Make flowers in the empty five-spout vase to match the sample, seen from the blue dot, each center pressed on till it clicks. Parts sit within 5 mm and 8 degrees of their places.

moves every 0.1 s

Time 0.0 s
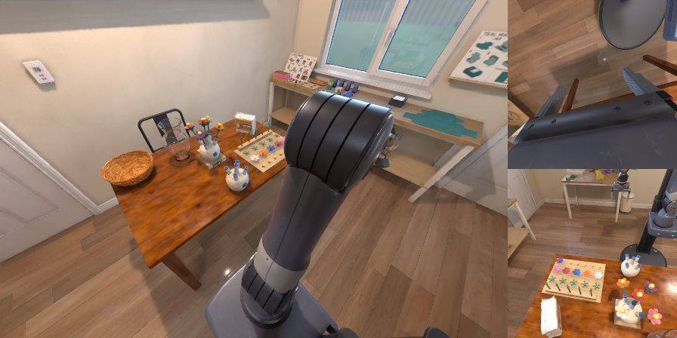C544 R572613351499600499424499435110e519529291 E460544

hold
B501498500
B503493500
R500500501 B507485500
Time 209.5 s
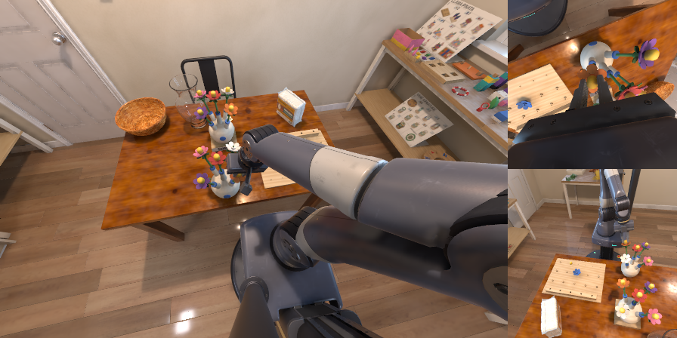C560 R482627317471594518406475479020e541523251 E492560

R498509502
R498509502
R497510502
R497510502
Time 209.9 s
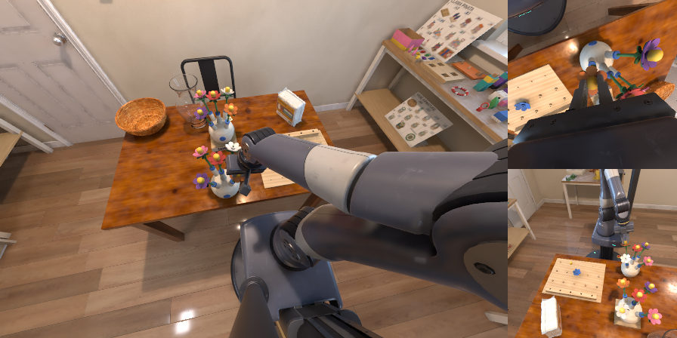C560 R481629318470594519406474479021e539523254 E492560

R498507501
R500502500
R502498500
R503494499
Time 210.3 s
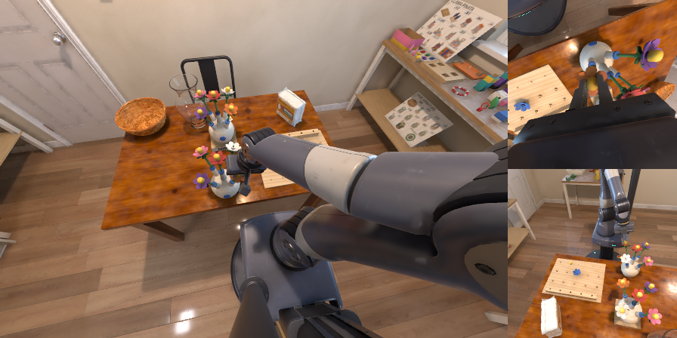C560 R482629318470594519406474479020e540523253 E492560

R504491498
R503493499
hold
hold
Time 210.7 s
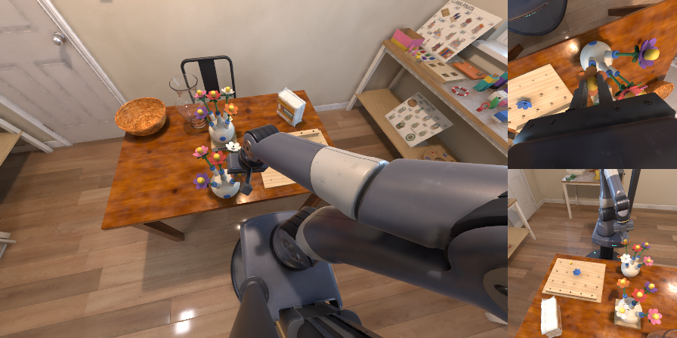C560 R483626317470594519406474479020e542523250 E492560

hold
R499503500
R498506501
R498507502
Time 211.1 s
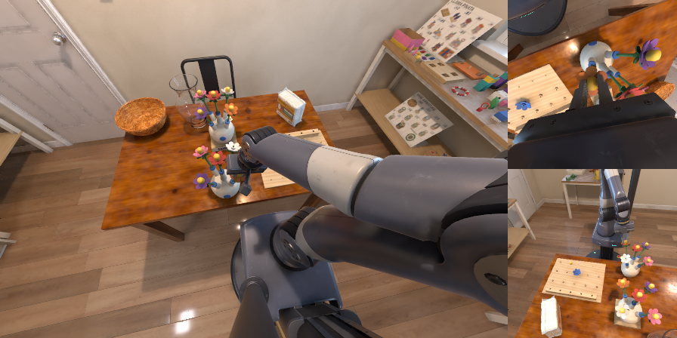C560 R482628317471594519406475479020e541523252 E492560

R499506502
R500504501
R500502500500500500511
hold
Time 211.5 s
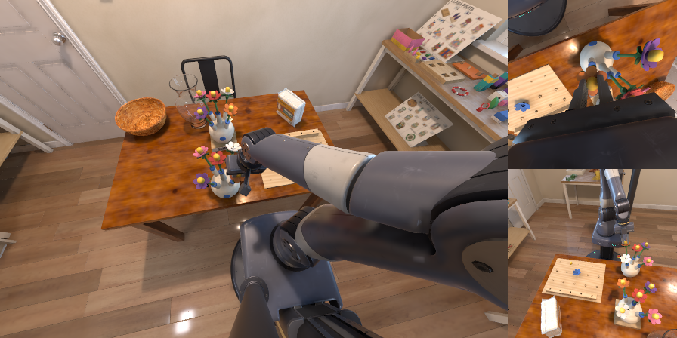C560 R481629318470594519406474479023e539523254 E492560

hold
hold
R501500500
R504492498
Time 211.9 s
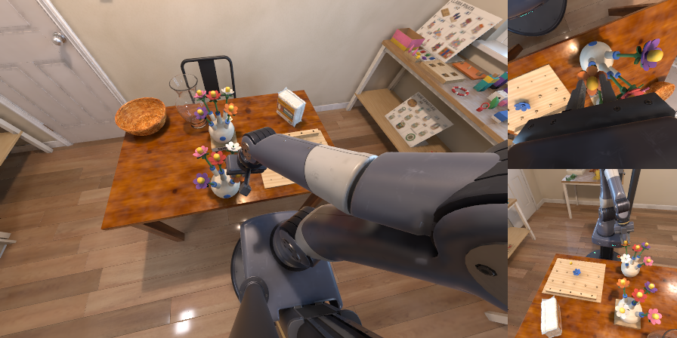C560 R482629318470594519406474479029e540523253 E492560

R509484498500500500509
R522483503499500498500
R536488509498500497500
R543505514497500496500
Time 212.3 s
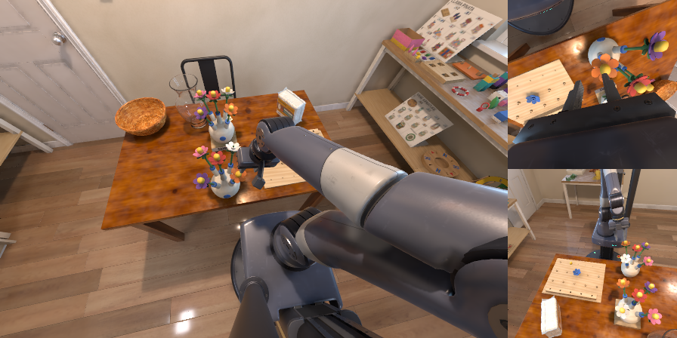C560 R493623320473595517405476479038e541525245 E492560

R547521517497500495500
R547529519497500494500
R547530519497500494500
R547530518497500495500
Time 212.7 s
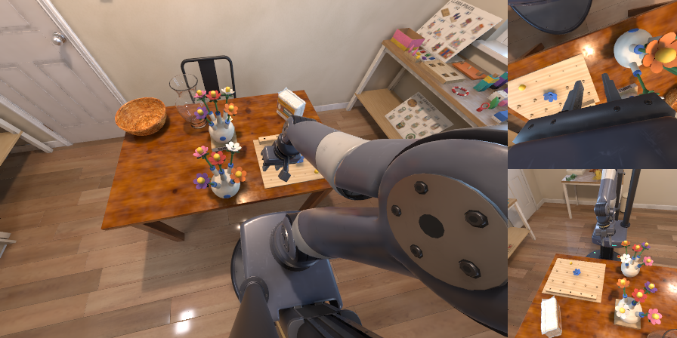C560 R510633326478597512404481480038e531522255 E492560

R548530518498500495500
R548530519498500494500
R546530518497500494500
R546530518497500494500
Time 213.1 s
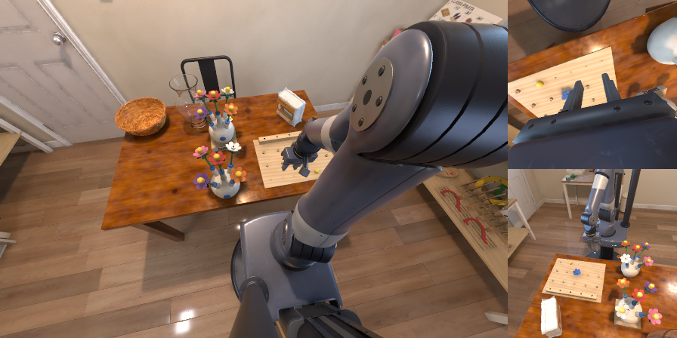C560 R532647335486599508403487481038e531522277 E492560

R547530518497501494500
R547529518497500494500
R547529518498500495500
R547530518498500495500
